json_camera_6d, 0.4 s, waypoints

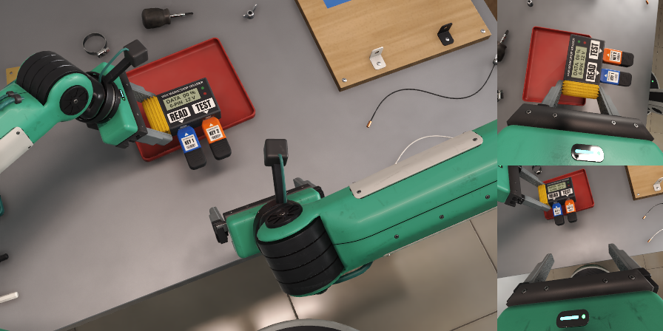R 13 48 790, -19 -17 97, 94 -32 12, 110. L -146 -74 920, 46 12 88, 37 87 -32, 65. Camera 1740, 1 -33 -94
{"right": {"position": [0.013, 0.048, 0.790], "rotation": [-0.292, -0.930, -0.224, 0.938, -0.324, 0.123], "gripper": 0.110}, "left": {"position": [-0.146, -0.074, 0.920], "rotation": [0.805, -0.472, -0.360, 0.370, 0.873, -0.318], "gripper": 0.065}}

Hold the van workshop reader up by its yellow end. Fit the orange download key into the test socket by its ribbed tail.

{"right": {"position": [0.013, 0.048, 0.789], "rotation": [-0.291, -0.930, -0.225, 0.938, -0.324, 0.124], "gripper": 0.110}, "left": {"position": [-0.164, -0.135, 0.969], "rotation": [0.792, -0.496, -0.355, 0.404, 0.863, -0.304], "gripper": 0.055}}
